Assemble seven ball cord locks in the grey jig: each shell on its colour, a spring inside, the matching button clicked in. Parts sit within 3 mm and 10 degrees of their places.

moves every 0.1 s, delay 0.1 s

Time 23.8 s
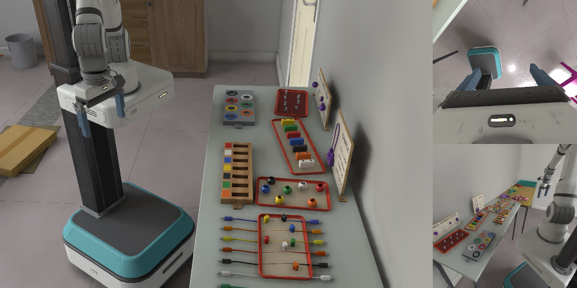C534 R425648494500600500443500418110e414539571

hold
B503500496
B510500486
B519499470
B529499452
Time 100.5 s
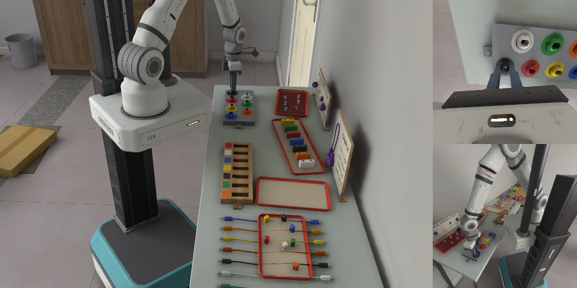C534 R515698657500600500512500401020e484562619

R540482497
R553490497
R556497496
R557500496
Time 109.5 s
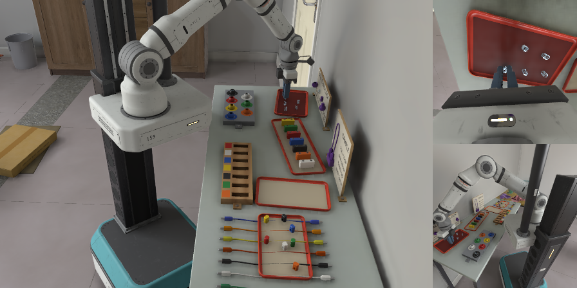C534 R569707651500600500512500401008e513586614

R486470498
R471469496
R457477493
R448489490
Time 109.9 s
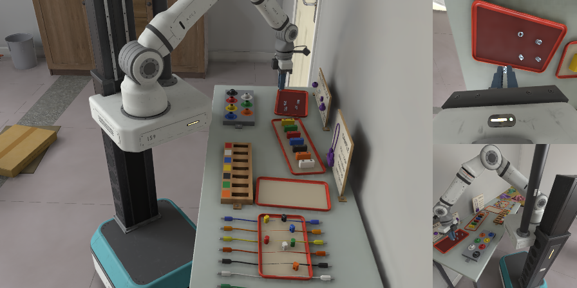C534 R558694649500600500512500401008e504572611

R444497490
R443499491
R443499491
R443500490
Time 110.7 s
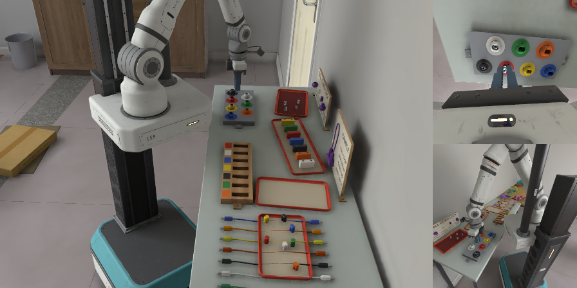C534 R515695641501600500512500401008e484556610

R494510499
R498504499
hold
hold
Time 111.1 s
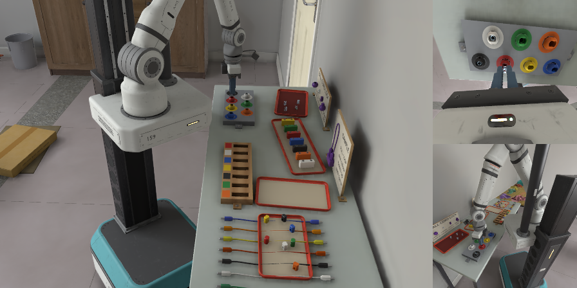C534 R513697640500600500512500401008e484557611

R500505500
R499509499
R499512499
R500511499500500500512
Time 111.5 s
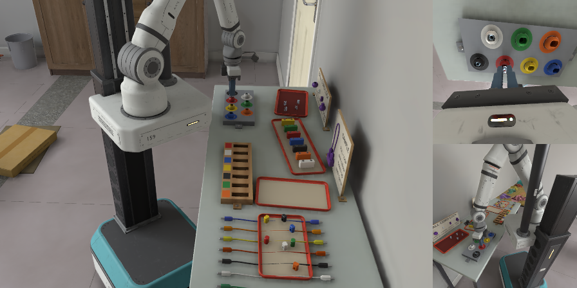C534 R513700640500600500512500401008e486558612

R500507500
hold
hold
hold
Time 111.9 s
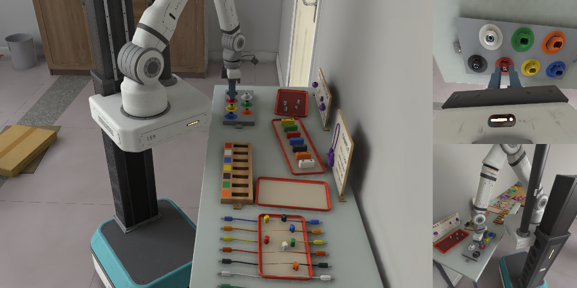C534 R513702640500600500512500401020e487560613

hold
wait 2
R501490500
R506480500
R522477500
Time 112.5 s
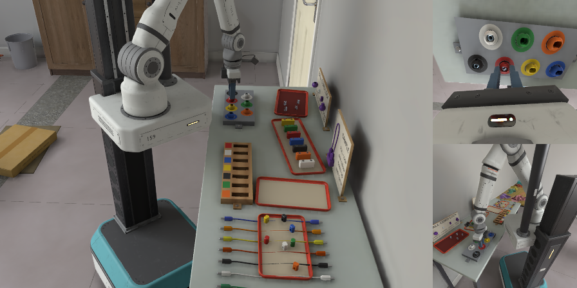C534 R513701640500600500512500401020e486559613

R540482500
R553490500
R557496500
R558500500
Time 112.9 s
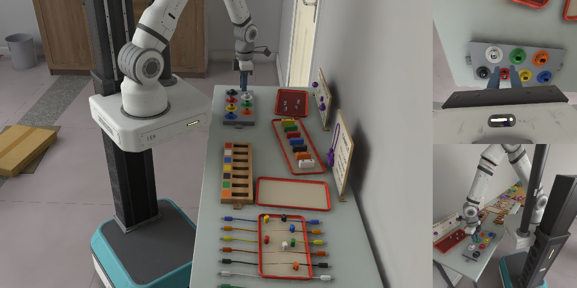C534 R527693640500600500512500401020e489558608

R559501501
R558501500
R558501500
R558501500
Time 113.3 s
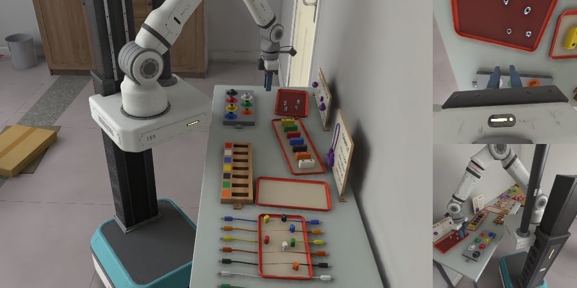C534 R551693641499600500512500401020e501566607

R557504501
R552511501
R544519500
R527523500
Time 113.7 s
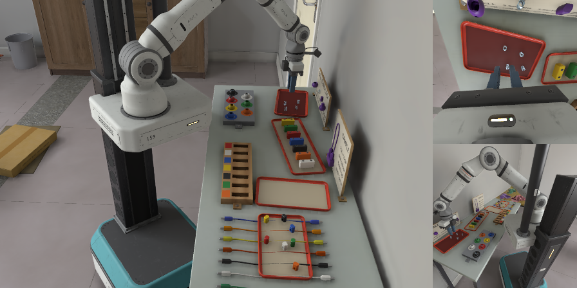C534 R577696641499600500512500401020e515583606

R510522500
R500513501
hold
R499500500
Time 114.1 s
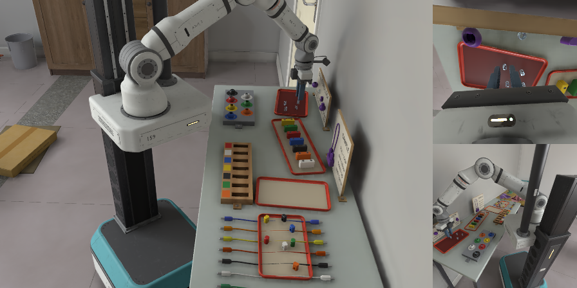C534 R581703642500600500512500401020e518588607

hold
R500501500
R500504500
R500507500
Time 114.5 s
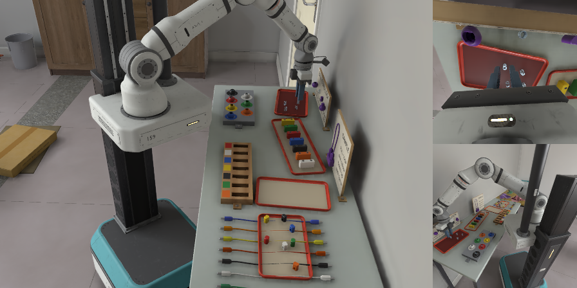C534 R581704642500600500512500401020e518588607

R500508500
R500507500
hold
hold
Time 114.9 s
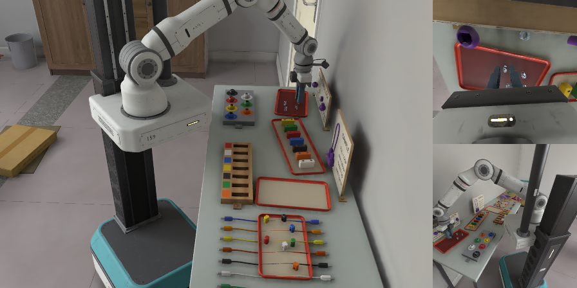C534 R581707642500600500512500401020e519590608

R500500500500500500487
hold
hold
hold
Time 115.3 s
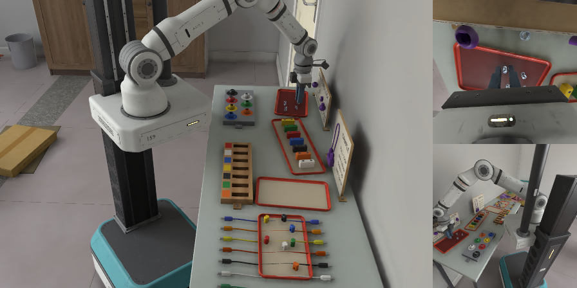C534 R581707642500600500512500401009e519590608

hold
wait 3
R500490500
R498480500
R487470498
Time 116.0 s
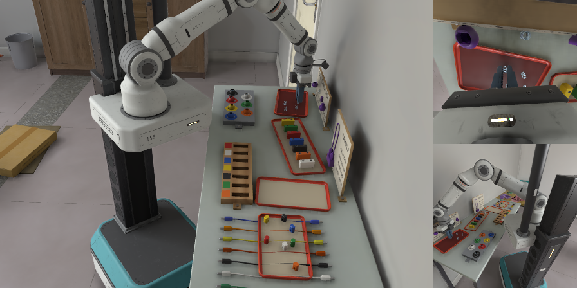C534 R581704642500600500512500401008e518587607

R474468495
R460476493
R450488491
R445497491
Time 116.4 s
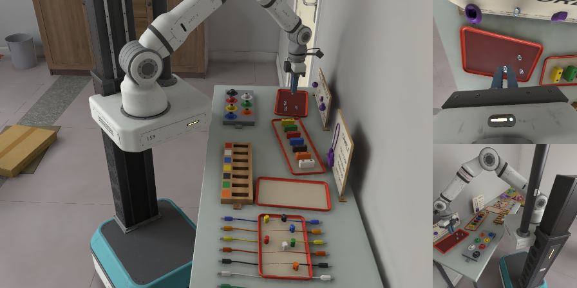C534 R569694639500600500512500401008e508572605

R445499491
R445500490
R446500491
R447500491
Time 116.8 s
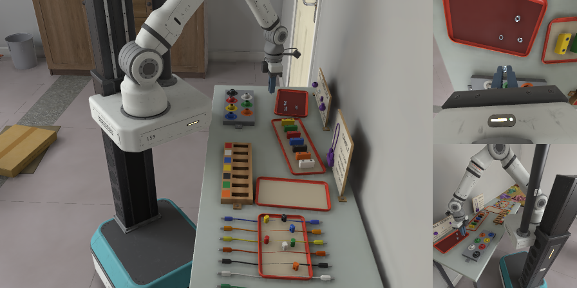C534 R546694635501600500512500401008e497562604

R451502492
R466507494
R482512497
R494510499
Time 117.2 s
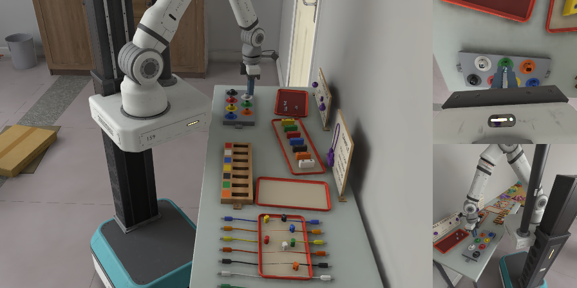C534 R529696632501600500512500401008e492558604

hold
hold
hold
R501505500
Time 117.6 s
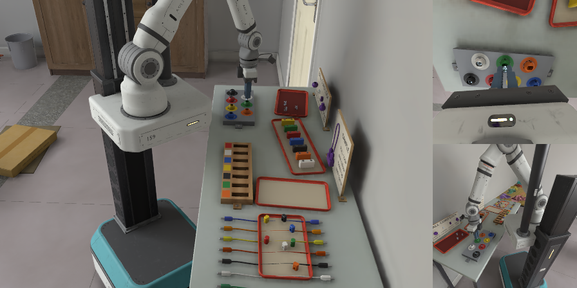C534 R528697632500600500512500401008e492558605

R500509500
R500512500
R500511500500500500512
R500507500
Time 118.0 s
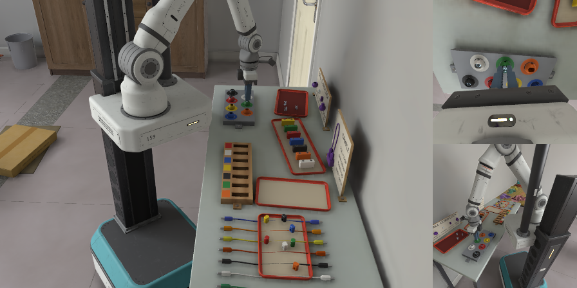C534 R528700632500600500512500401008e494560606

hold
hold
hold
hold
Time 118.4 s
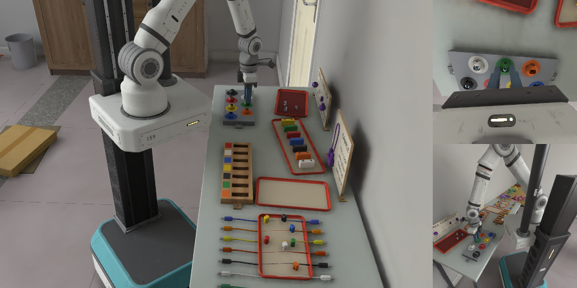C534 R528702632500600500512500401020e495562607

R501491500
R504482500
R519478503
R535481506
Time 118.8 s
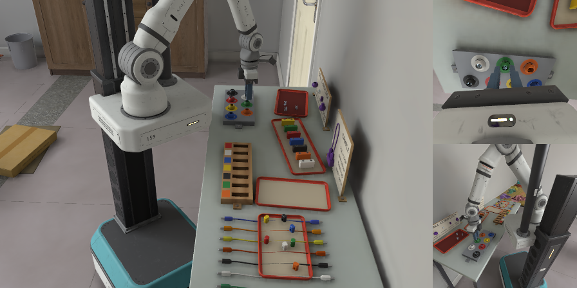C534 R531696632500600500512500401020e493559604

R548489509
R552496509
R553502509
R552505509
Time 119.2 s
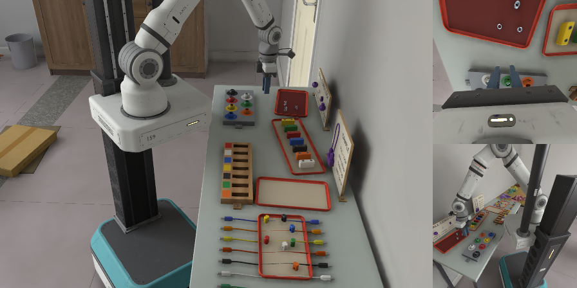C534 R549693635500600500512500401020e498563604

R547513508
R538519507
R522523504
R508520501
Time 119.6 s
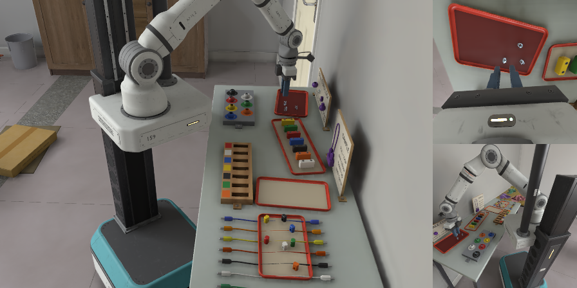C534 R567699639499600500512500401020e509575606

R500512500
hold
hold
R500500500
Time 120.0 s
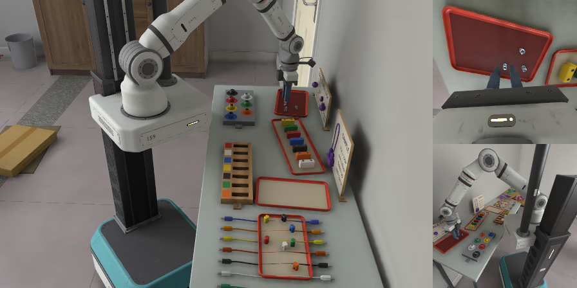C534 R567703639500600500512500401020e512579607

R500501500
R500504500
R500506500
R500508500
R500507500
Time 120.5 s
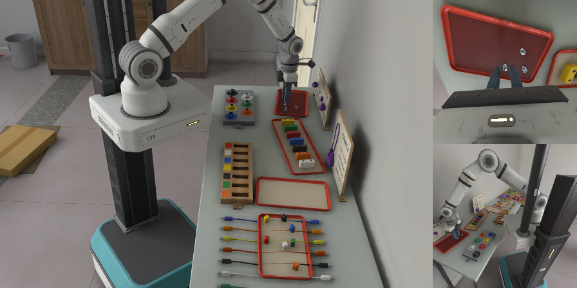C534 R567705639500600500512500401020e513580607

R500504500
R500501500
R500500500500500500487
hold
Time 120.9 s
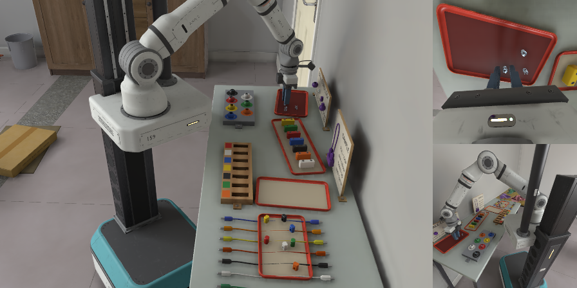C534 R567707639500600500512500401020e513581608

hold
hold
hold
hold
hold
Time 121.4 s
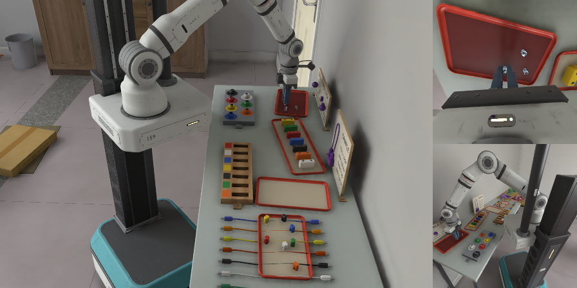C534 R567707639500600500512500401008e513581608

hold
R500490500
R497479499
R486469496
R472468493
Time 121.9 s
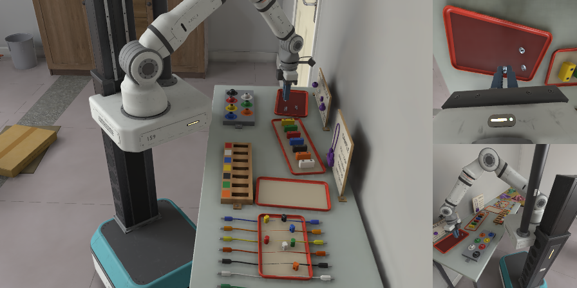C534 R565700638500600500512500401008e510575606

R458477489
R449489487
R445497486
R444499486
